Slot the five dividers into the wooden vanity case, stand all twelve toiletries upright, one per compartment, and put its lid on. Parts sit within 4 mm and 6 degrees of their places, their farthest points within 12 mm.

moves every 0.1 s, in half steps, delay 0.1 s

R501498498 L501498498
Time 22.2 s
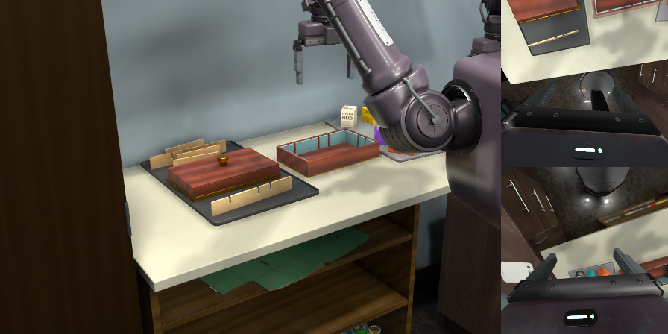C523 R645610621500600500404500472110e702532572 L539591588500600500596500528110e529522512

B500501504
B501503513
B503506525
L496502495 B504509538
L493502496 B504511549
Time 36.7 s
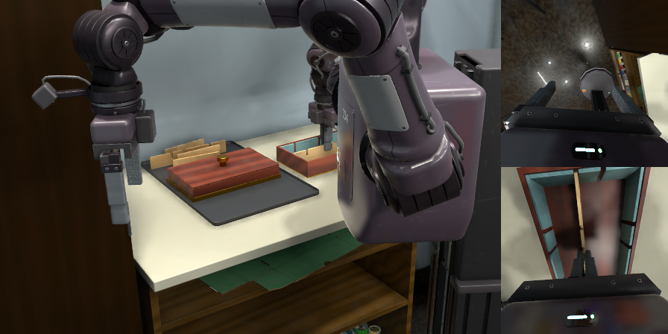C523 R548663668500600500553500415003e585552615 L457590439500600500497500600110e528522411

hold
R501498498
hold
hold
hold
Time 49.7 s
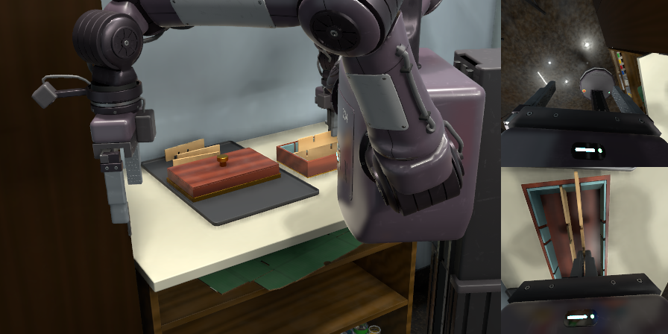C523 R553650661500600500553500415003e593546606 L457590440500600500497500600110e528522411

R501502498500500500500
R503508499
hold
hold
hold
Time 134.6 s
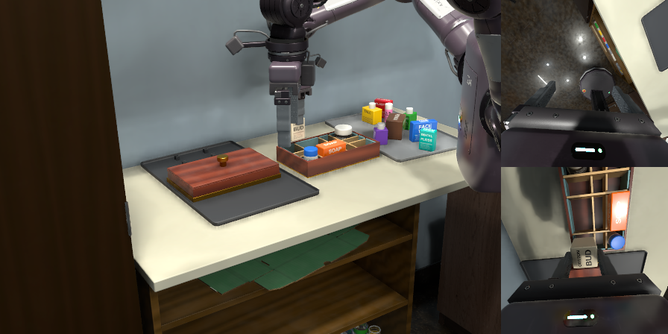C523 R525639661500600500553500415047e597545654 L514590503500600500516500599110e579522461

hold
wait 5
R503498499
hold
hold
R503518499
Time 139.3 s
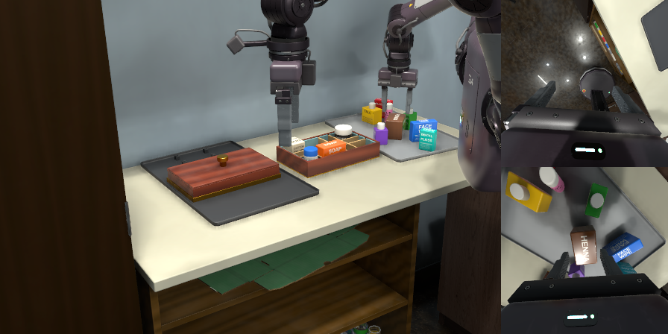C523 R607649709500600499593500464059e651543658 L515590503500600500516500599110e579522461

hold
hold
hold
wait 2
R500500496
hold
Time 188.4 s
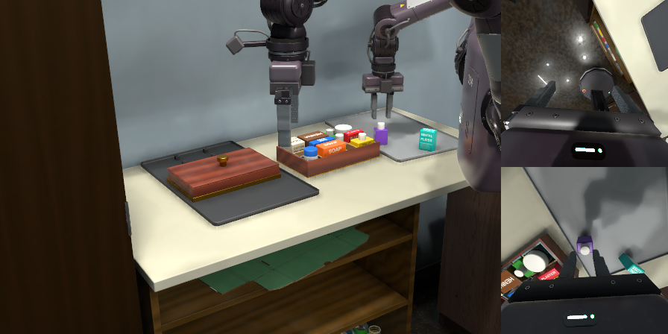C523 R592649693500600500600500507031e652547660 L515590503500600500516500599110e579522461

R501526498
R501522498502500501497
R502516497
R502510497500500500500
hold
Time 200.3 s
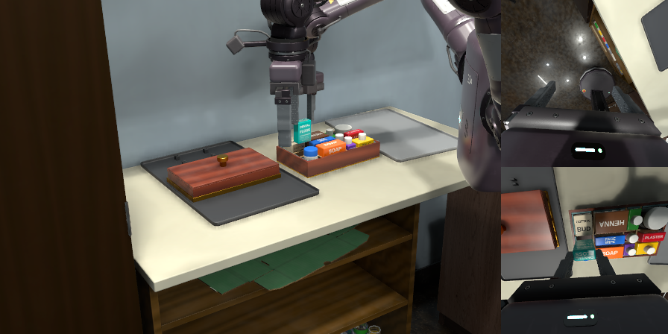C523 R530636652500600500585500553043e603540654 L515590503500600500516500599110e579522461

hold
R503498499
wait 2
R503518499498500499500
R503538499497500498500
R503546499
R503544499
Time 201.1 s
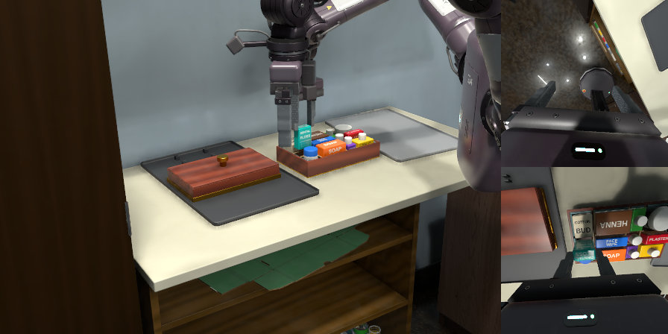C523 R530641652501600498585500553043e601542654 L515590503500600500516500599110e579522461

R503544499
R504540498
R504526498
R501512498500500500505
hold
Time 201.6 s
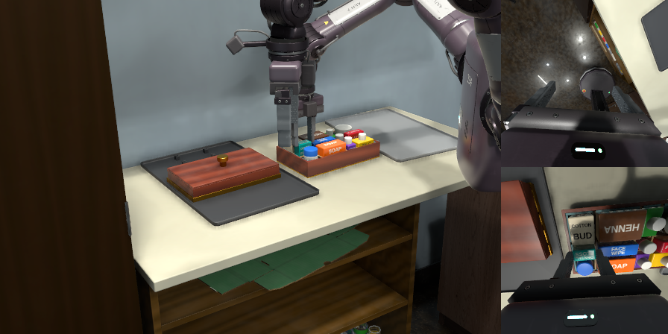C523 R531652652501600498585500553043e598547656 L515590503500600500516500599110e579522461

hold
R504498498
hold
hold
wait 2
R501482498
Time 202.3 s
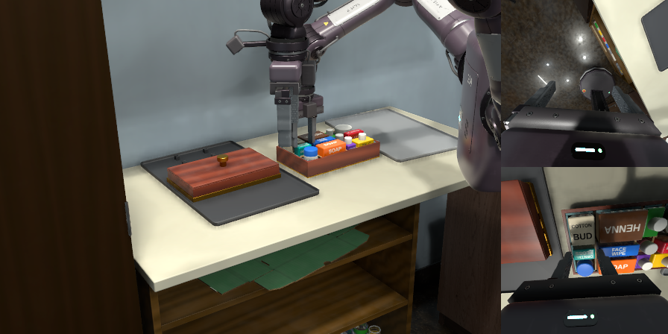C523 R531652652501600498585500553048e598547656 L515590503500600500516500599110e579522461

R501466498502500501500
R503462499503500502500
R503468499503500502500
R501480498
R503492499
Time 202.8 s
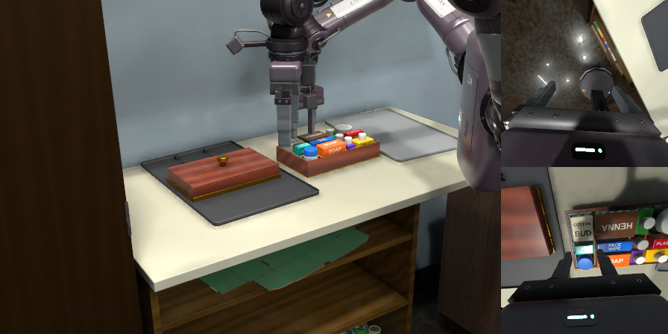C523 R530645652500600500585500553048e601544655 L515590503500600500516500599110e579522461

hold
hold
B500500501
B503504509
B507512525
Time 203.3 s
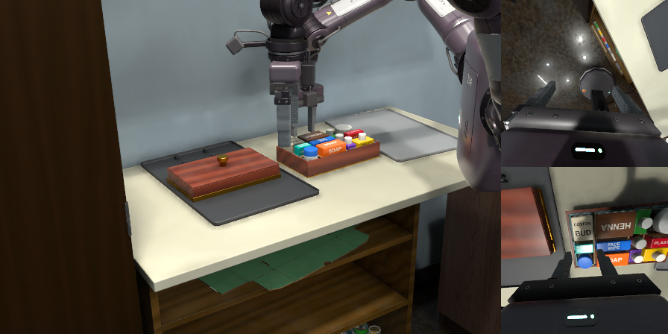C523 R530644652500600500585500553048e601544655 L515590503500600500516500599110e579522461

B511521542
B514528555
B517532562
B517532564
B516530561
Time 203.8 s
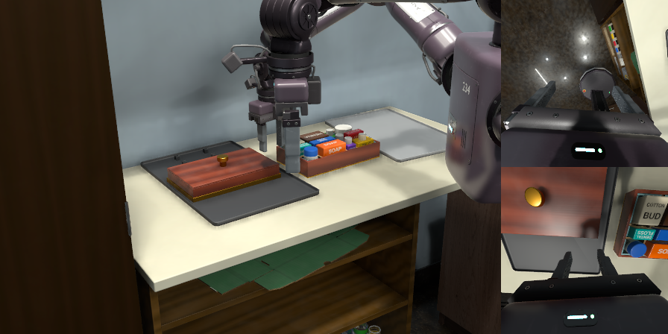C523 R502644616500600500573500569048e567543629 L515591466501600500497500600110e588522435

B514526554
B510520541
B506512525
hold
hold
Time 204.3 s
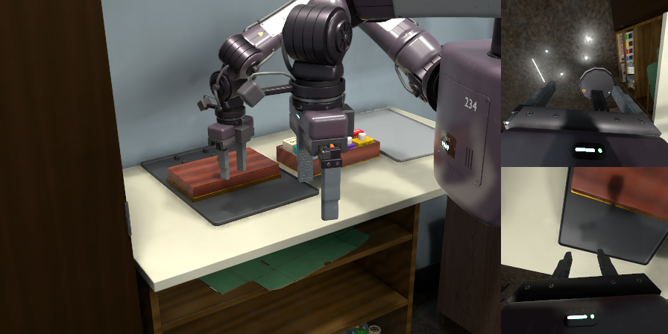C523 R485644583500600501561499579048e550543611 L521591437500600501481500598110e596522421

hold
hold
hold
hold
hold
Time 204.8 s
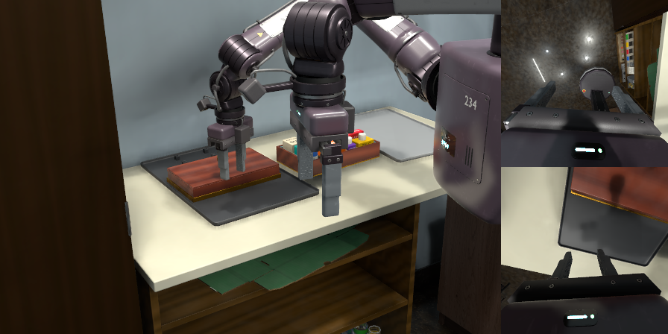C523 R485645585500600500561500579048e550544611 L521590439500600500481500598110e596522421

hold
hold
hold
R498500527500506500497
R491504558500512500500
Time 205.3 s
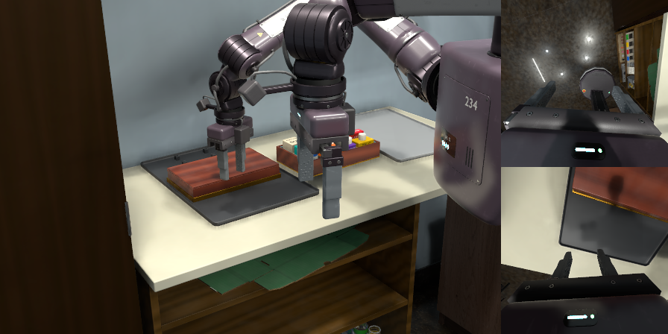C523 R485644585500600500562500579048e550544612 L521590439500600500481500598110e596522421

R486506582500516500500
R483508599500520500500
R483508606500522500500
R483508606502522501500
R484506605502522501500
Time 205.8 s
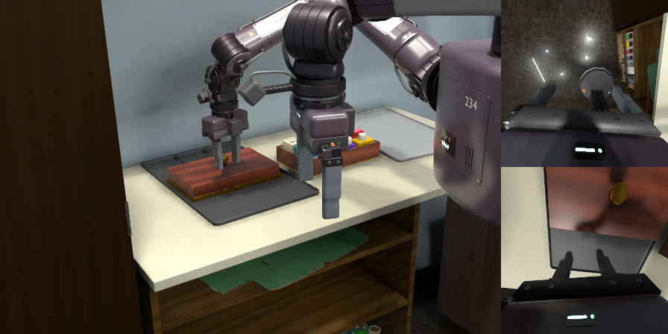C523 R480647608501600499573500568045e551547616 L521590439500600500481500598110e596522421

R485506600502520501500
R486504582502516501500
R491502562500514500497
R497500533500508500497
hold
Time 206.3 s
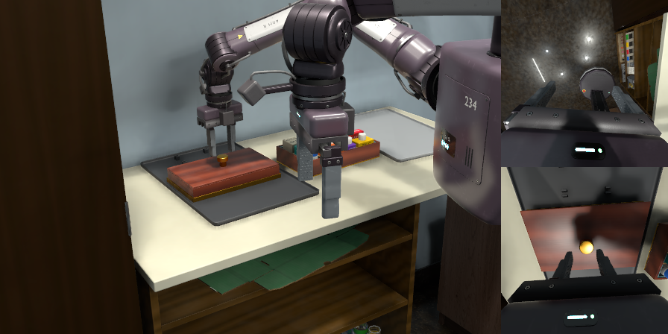C523 R476649633500600499584500554045e548553616 L521590439500600500481500598110e596522421

hold
hold
hold
hold
hold
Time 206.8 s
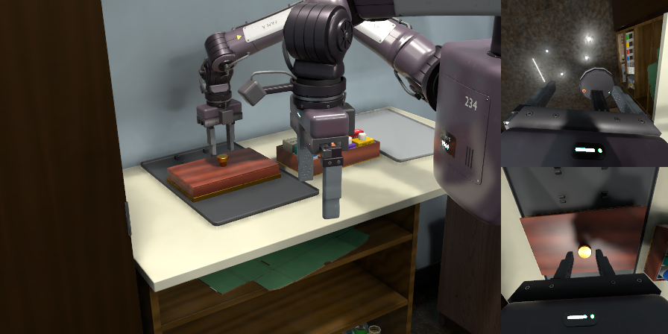C523 R476649634500600500585500553042e547553616 L521590439500600500481500598110e596522421

hold
hold
R503496495
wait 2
R503498499
hold
R504504498
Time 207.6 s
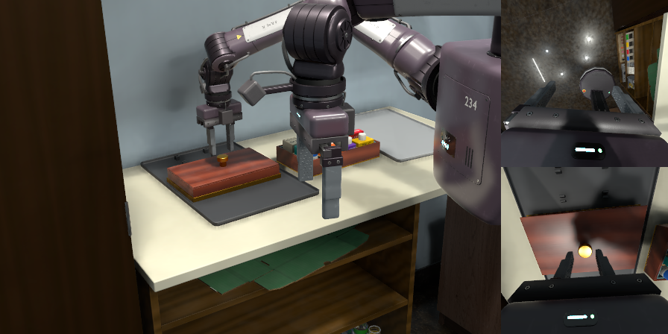C523 R476649634500600500585500553042e547553616 L521590439500600500481500598110e596522421

R505516499
R505526499
R503528499
R503520499501500503500
R503510499
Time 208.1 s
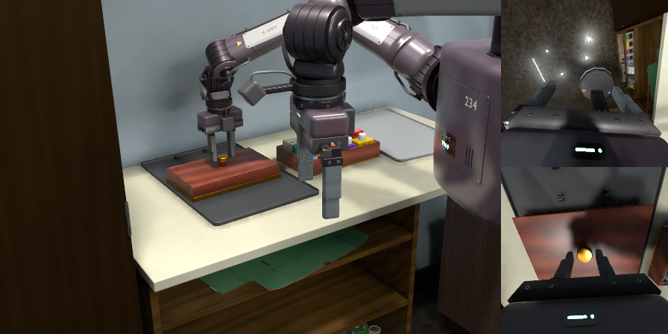C523 R476654634501600500585500553042e547556617 L521590439500600500481500598110e596522421

R504504498500500500460
R504502498500500500460
R502498497500500500460
hold
hold
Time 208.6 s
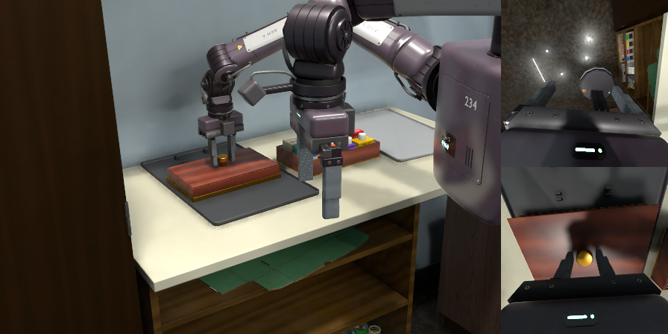C523 R476656634500600500585500553042e547556617 L521590439500600500481500598110e596522421

R503498499500500500467
hold
hold
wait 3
R503470499
R503438499
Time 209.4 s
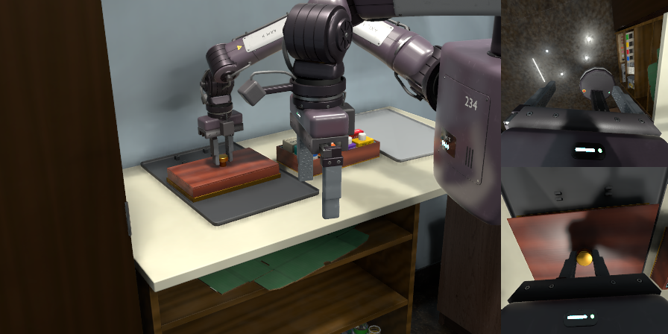C523 R476655634501600500585500553029e547556617 L521591439500600500481500598110e596522421

R505412499
R520404502
R550426513
R585460525e574484548
R603486533e590500560
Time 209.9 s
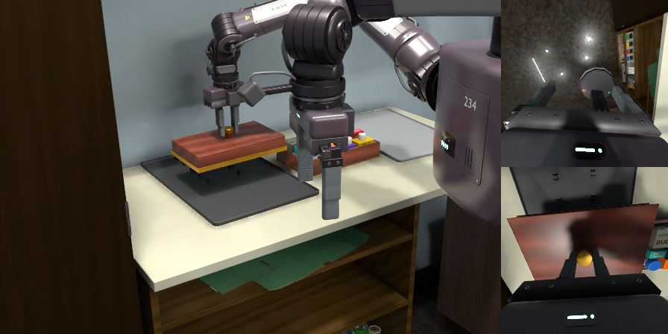C523 R483636636500600500585500553029e554546618 L521591438500600500481500598110e596522421

R607496535e590504551
R606498533500500500500e589492534
R605498530e587486521
R607498531e586486512
R607498531
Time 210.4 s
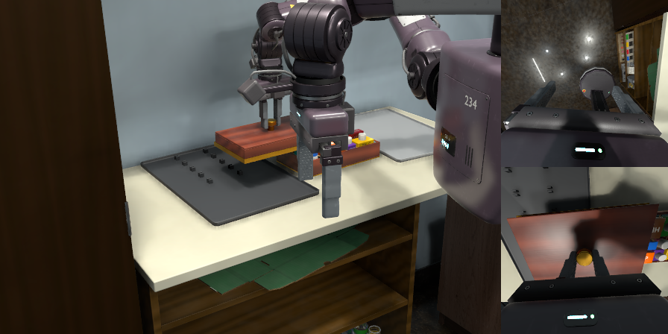C523 R512636646499600500585501553029e581545631 L521590439500600500481500598110e596522421

R608498534
R607498535
R607498535e573488487
R602498532
R585498525
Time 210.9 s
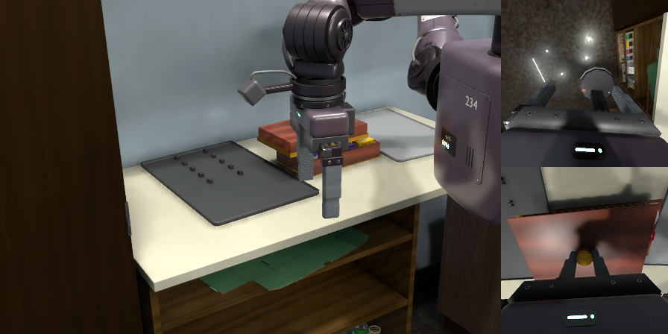C523 R543637657499600500585501553029e609540628 L521590439500600500481500598110e596522421

R564496517
R540496512
R519496507
hold
hold
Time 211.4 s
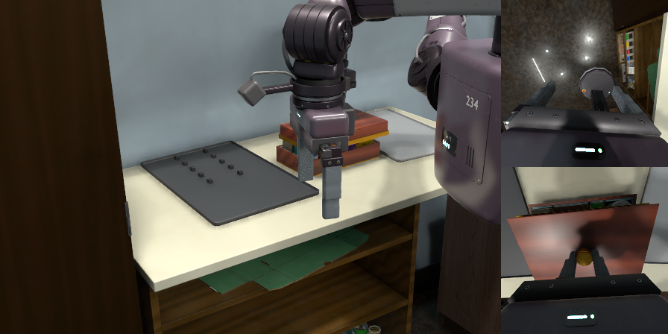C523 R553637660500600500585500553029e615539626 L521590439500600500481500598110e595522421

R504494498
hold
R502496501
R491498515
R483502529
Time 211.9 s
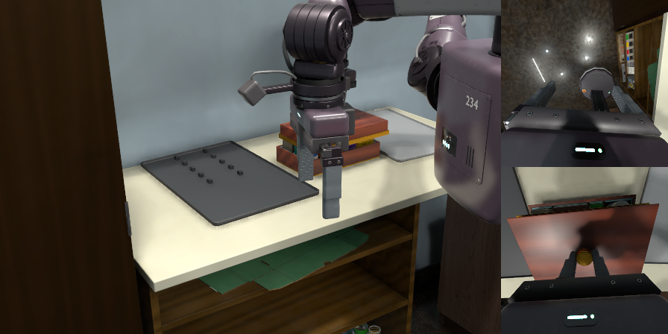C523 R553637661500600500585500553029e615539625 L521590439500600500481500598110e595522421

R487514525
R495522513
R501526503
R504526498
R505522496
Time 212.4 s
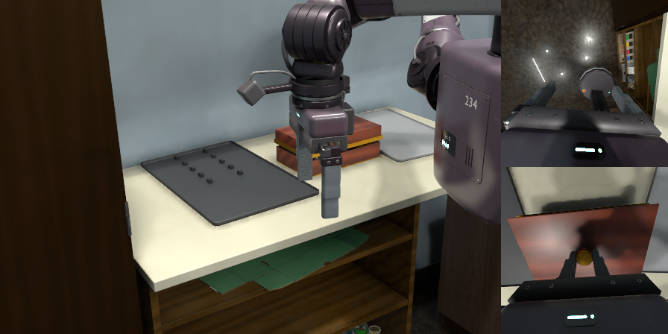C523 R550643666500600500585500553029e610542629 L521590439500600500481500598110e595522421

R501516498
R501508498
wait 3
R504500498500500500512
hold
R504498498
hold
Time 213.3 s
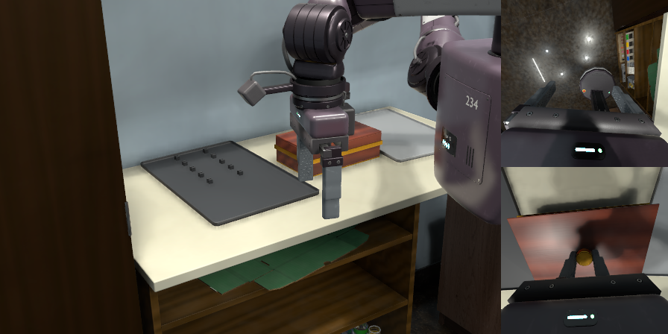C523 R550647665500600500585500553029e609543630 L521590439500600500481500598110e595522421

hold
hold
hold
hold
R501476498500500500528
R502452497
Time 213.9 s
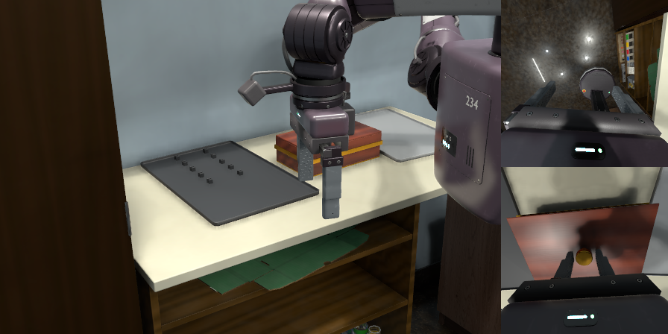C523 R550647665500600500585500553041e609543630 L521590439500600500481500598110e595522421

R511438486
R519438467
R529450443e553498481
R539468423e567510481
R542476418
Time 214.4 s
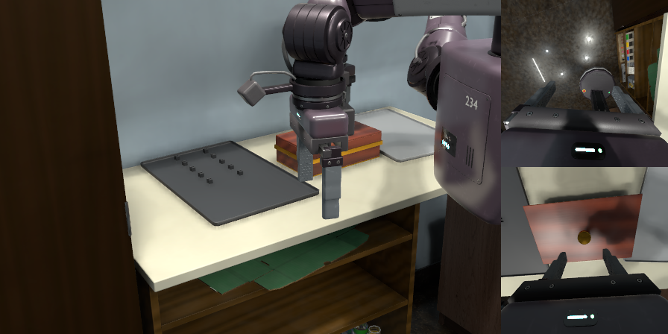C523 R553633658500600500585500553069e617539625 L521591439500600500481500598110e595522421

R541478420e562514478
R534480432e556538496
R524486452e543544507
R513494475e518526508
R505498491
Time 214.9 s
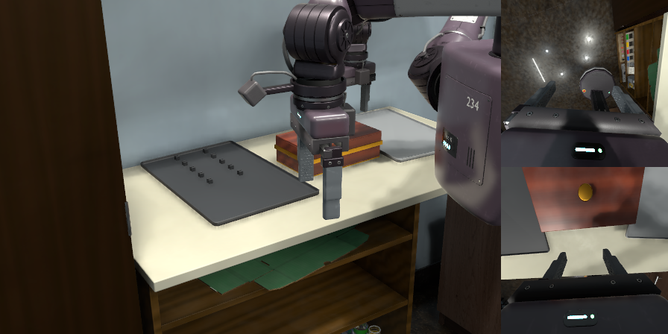C523 R563627639500600500585500553069e634545620 L521590438500600500481500598110e595522422

hold
hold
hold
hold
hold
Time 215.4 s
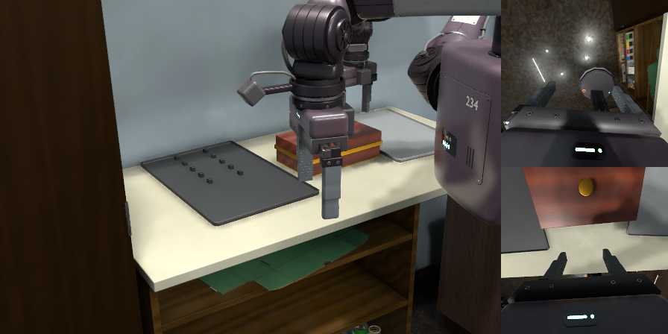C523 R563627639500600500585500553069e634546621 L521591439500600500481500598110e595522422

hold
hold
hold
hold
hold
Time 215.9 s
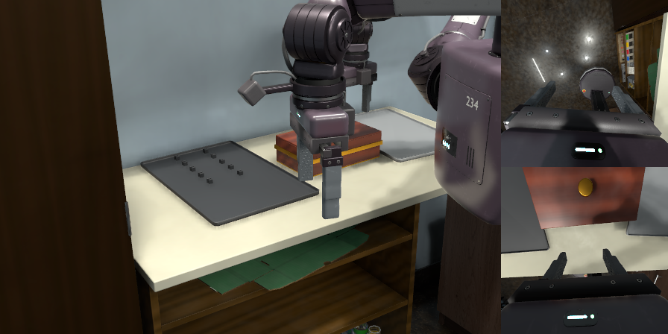C523 R563627639500600500585500553069e634546621 L521590439500600500481500598110e595522422

hold
hold
hold
hold
hold
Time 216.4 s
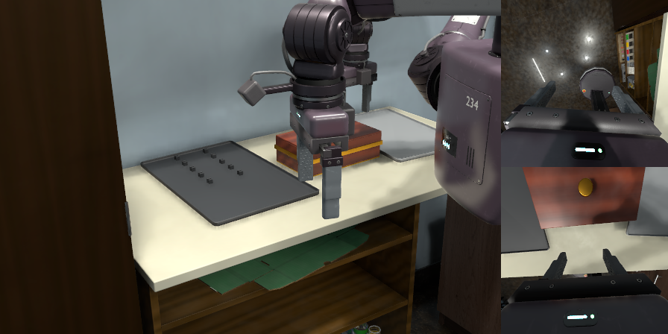C523 R563627639500600500585500553069e634546621 L521590439500600500481500598110e595522422

done
